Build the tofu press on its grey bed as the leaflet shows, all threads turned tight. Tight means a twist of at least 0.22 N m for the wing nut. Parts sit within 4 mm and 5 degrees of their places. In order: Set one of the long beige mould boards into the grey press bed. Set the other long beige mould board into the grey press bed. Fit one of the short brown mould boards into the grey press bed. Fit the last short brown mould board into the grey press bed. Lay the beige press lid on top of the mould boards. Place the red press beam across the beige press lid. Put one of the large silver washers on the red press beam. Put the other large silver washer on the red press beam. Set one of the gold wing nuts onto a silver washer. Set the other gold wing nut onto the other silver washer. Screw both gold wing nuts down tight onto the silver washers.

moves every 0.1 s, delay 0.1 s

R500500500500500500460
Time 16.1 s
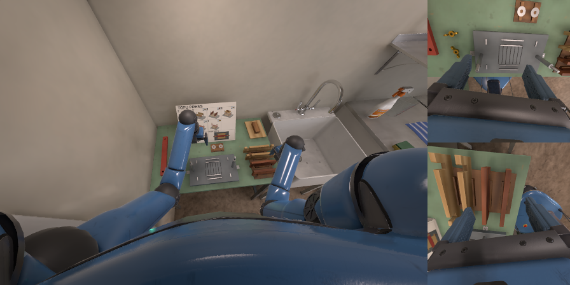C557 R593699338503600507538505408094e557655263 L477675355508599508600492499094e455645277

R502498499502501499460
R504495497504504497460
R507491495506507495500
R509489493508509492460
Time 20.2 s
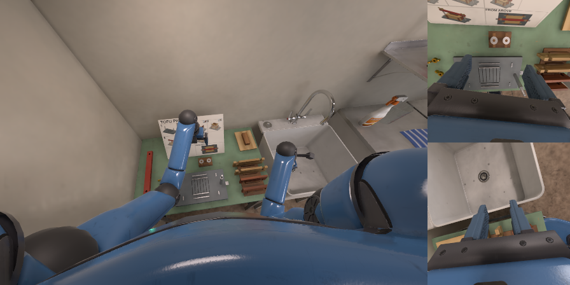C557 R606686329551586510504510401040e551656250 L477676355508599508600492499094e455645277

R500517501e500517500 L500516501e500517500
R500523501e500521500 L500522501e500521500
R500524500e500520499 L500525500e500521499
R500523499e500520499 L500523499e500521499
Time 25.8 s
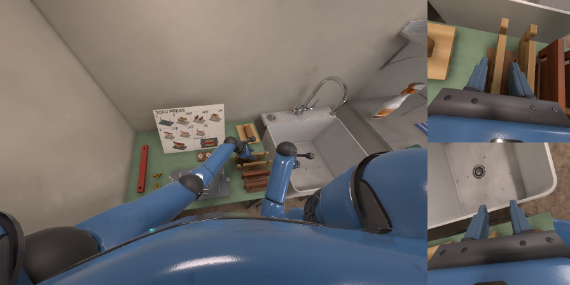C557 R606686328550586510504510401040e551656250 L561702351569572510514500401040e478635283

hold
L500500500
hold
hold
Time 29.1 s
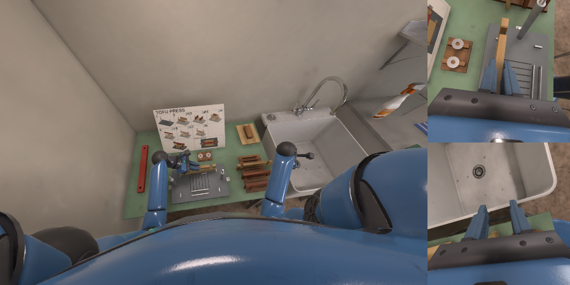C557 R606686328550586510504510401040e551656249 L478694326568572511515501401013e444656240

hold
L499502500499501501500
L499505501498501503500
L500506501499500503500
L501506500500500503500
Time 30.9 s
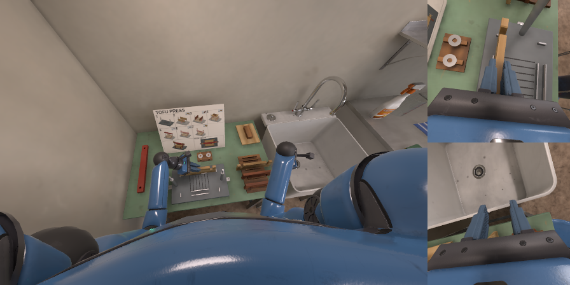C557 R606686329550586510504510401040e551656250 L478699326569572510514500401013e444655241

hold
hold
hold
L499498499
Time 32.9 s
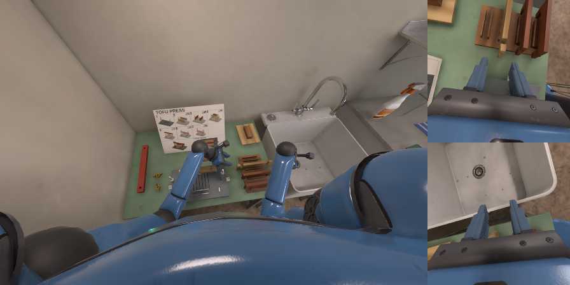C557 R606686328550586510504510401040e551656250 L527686334563577509515500401040e456652258

L549508503
L547510502
L543512501500501500500
L534512500
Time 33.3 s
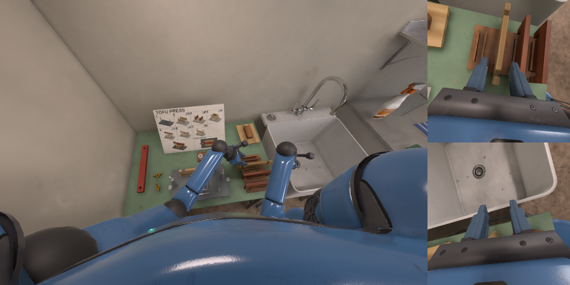C557 R606686328550586510504510401040e551656250 L548690335563577509515499401040e466648265

L521510501
L510507501501500499500
L503503500
hold
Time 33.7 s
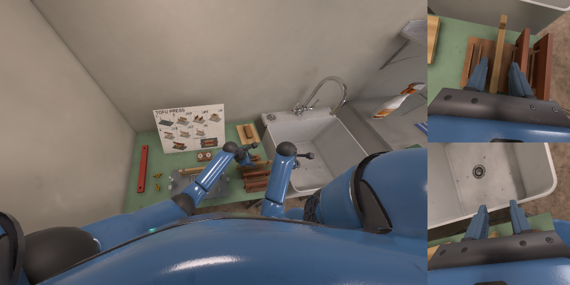C557 R606686328550586510504510401040e551656249 L557693335564577509514500401040e469646267

hold
L500500500
L502503501
L505507501
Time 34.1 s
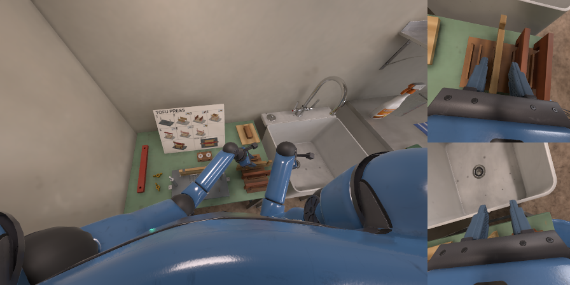C557 R606686328550586510504510401040e551656250 L557694335564576509514500401040e470646267

L509511502
L512515502500499501500
L512515502
L510512501
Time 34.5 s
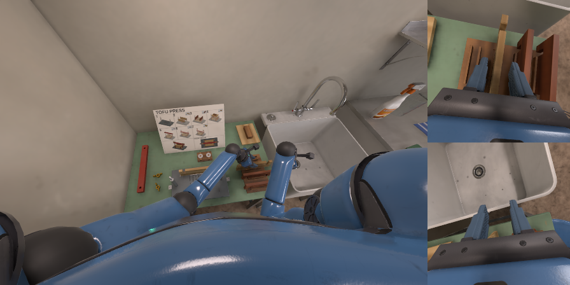C557 R606686328550586510504510401040e551656250 L561699336563577509515500401040e474644270

L506508500
L503503500
hold
hold
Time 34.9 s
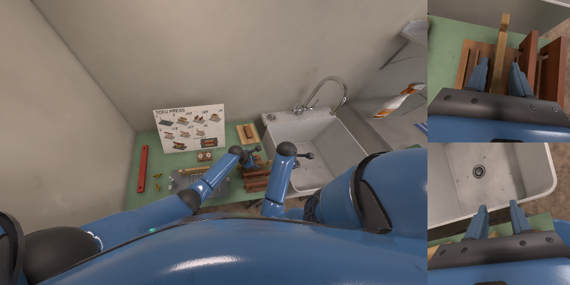C557 R606686328550586510504510401040e551656250 L563702336563577510515500401040e475643271

L499500500500500500460
hold
hold
hold
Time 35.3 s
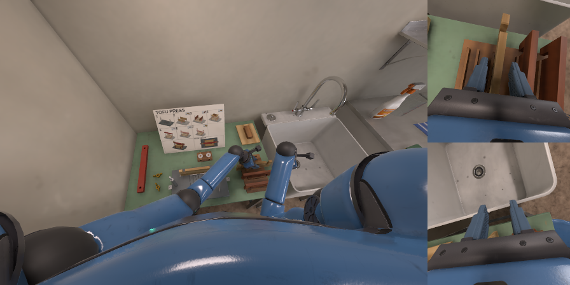C557 R606686328550586510504510401040e551656250 L563702336563577510515500401032e475643271

hold
hold
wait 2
L500498500
L500494500
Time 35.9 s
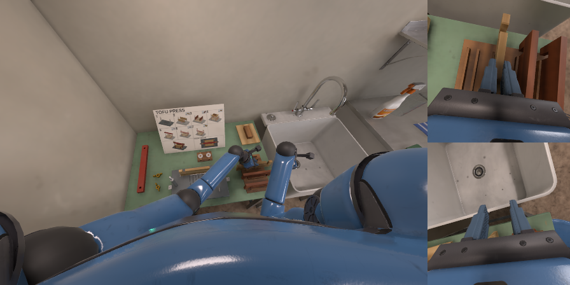C557 R606686328550586510504510401040e551656250 L563702336563577510515500401013e475643271

L500489501
L500484500
L499477498
L497469495
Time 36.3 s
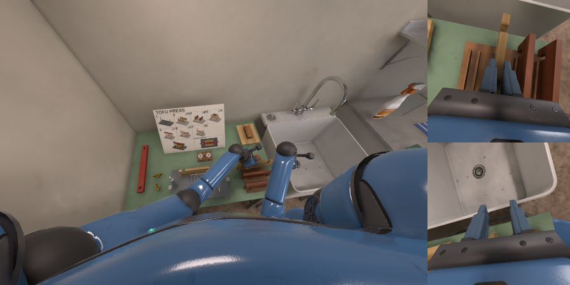C557 R606686328550586510504510401040e551656249 L563697336563577510515500401013e474644270

L493465488500499500500
L487466479499498499500
L480470471
L474477466500499500500
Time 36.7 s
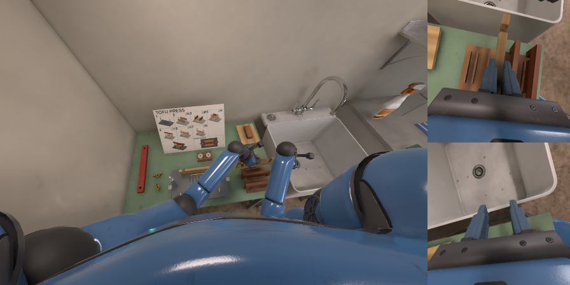C557 R606686328550586510504510401040e551656249 L559682330563577511517500401013e468648262

L470484464
L466490465500499500500
L462495468
L459500471
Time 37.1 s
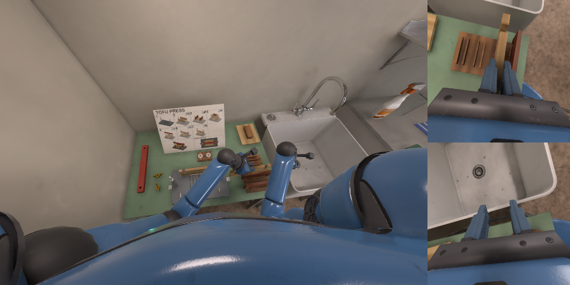C557 R606686328550586510504510401040e551656250 L545676315563577512519500402013e456654248

L457504476
L454507481
L453510485
L452512489
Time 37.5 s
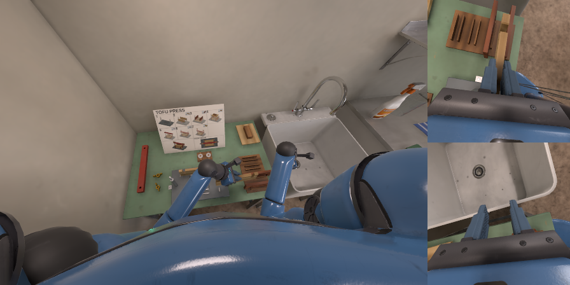C557 R606686328550586510504510401040e551656250 L523678304563577512519500402013e443656233

L452513492500501500500
L452515493
L453516494500501500500
L453517494
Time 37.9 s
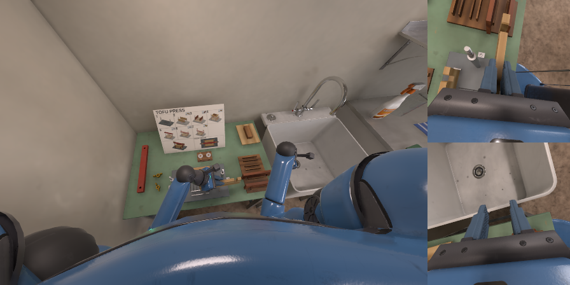C557 R606686328550586510504510401040e551656250 L505683301563576511518500402013e440654220

L455518493500502501500
L460519491
L469518492500501500500
L481514494500501500500
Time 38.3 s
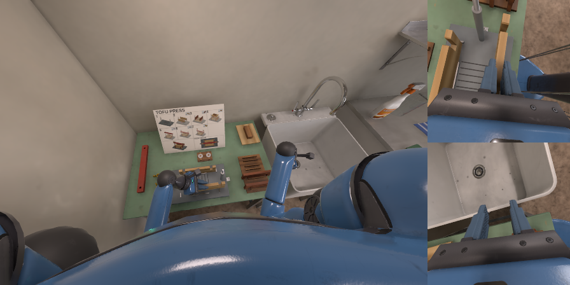C557 R606686328550586510504510401040e551656250 L486691298563577510516500401013e444652212

L491509497
L497504499
hold
hold
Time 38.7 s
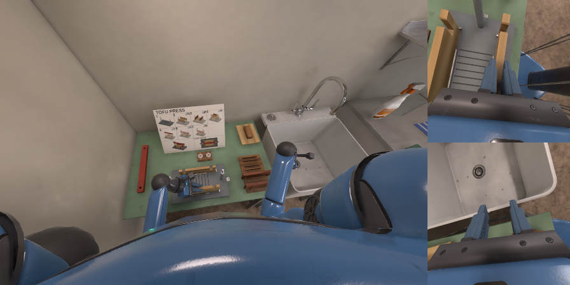C557 R606686328550586510504510401040e551656250 L482694297563577510515500401013e445652211

hold
L498503499499500502500
L497507499499500504500
L498508500499500504500
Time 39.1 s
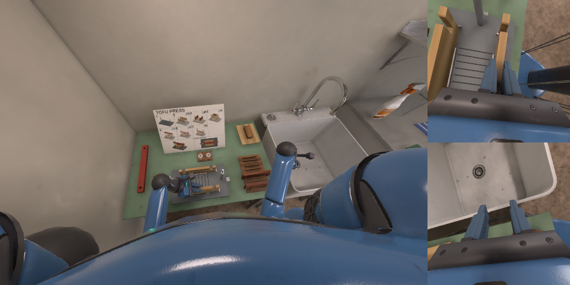C557 R606686328550586510504510401040e551656250 L482696296561579509515500401013e444652211

L501506500499500503500
L504504500
L505502501
L502502500500500498500
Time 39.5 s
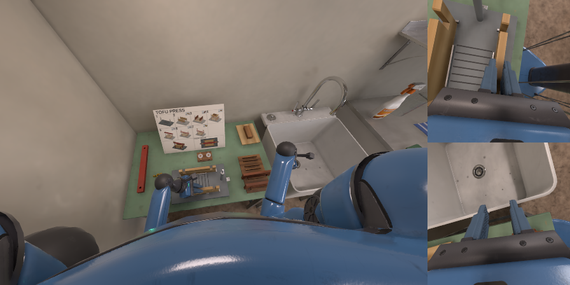C557 R606686328550586510504510401040e551656250 L483698297559580508515499401013e443653212

L499503500501500496500
L497504500501500496500
L497503500
L498502499500500499500
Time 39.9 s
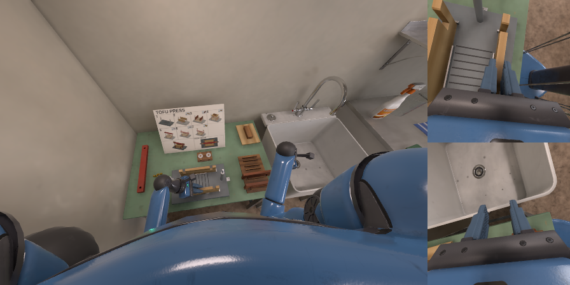C557 R606686329550586510504510401040e551656250 L482699297563577509515499401013e445652212

hold
L500501499500500501500
hold
hold
